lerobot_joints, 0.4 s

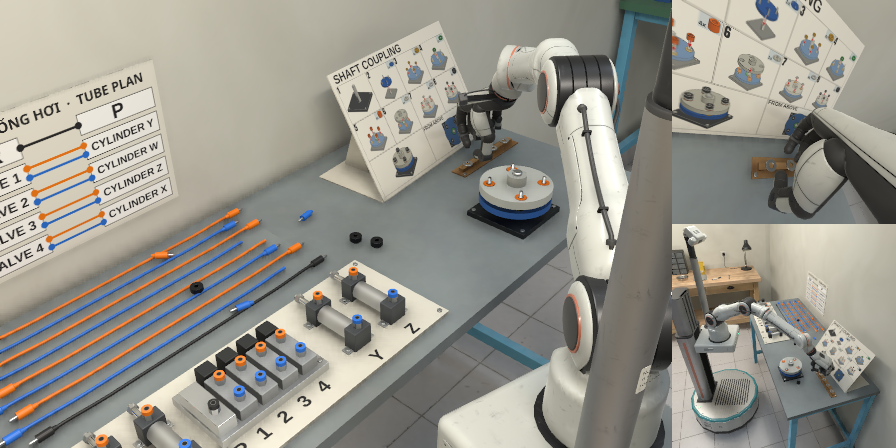R joints 31 55 58 10 38 -40, 801 -376 41, 0 0 -100, 97 -24 0, 19, tips 24 38 155, 24 95 157, 9 62 106, -14 57 94, -31 55 85. Torso joints 516. Base. Camera -376 625 880, 73 -39 -56, -50 -87 -4
{"j1.pos": 31.1, "j2.pos": 54.9, "j3.pos": 58.1, "j4.pos": 9.9, "j5.pos": 37.7, "j6.pos": -40.3, "grip.pos": 14, "thumb_x.pos": 23.6, "thumb_y.pos": 38.1, "thumb_z.pos": 154.7, "index_x.pos": 24.2, "index_y.pos": 95.2, "index_z.pos": 156.5, "middle_x.pos": 9.1, "middle_y.pos": 61.8, "middle_z.pos": 105.6, "ring_x.pos": -14.0, "ring_y.pos": 57.0, "ring_z.pos": 93.6, "little_x.pos": -30.5, "little_y.pos": 55.2, "little_z.pos": 84.5, "t1.pos": 515.6, "forward.pos": 0.0, "left.pos": 0.0, "turn_left.pos": 0.0}

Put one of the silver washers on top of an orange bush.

{"j1.pos": 30.0, "j2.pos": 56.0, "j3.pos": 59.7, "j4.pos": 10.8, "j5.pos": 34.4, "j6.pos": -38.8, "grip.pos": 14, "thumb_x.pos": 23.7, "thumb_y.pos": 38.1, "thumb_z.pos": 154.7, "index_x.pos": 24.1, "index_y.pos": 95.1, "index_z.pos": 156.5, "middle_x.pos": 8.3, "middle_y.pos": 61.8, "middle_z.pos": 106.0, "ring_x.pos": -14.1, "ring_y.pos": 57.2, "ring_z.pos": 93.5, "little_x.pos": -30.2, "little_y.pos": 55.3, "little_z.pos": 84.6, "t1.pos": 515.6, "forward.pos": -0.1, "left.pos": -0.1, "turn_left.pos": 0.0}
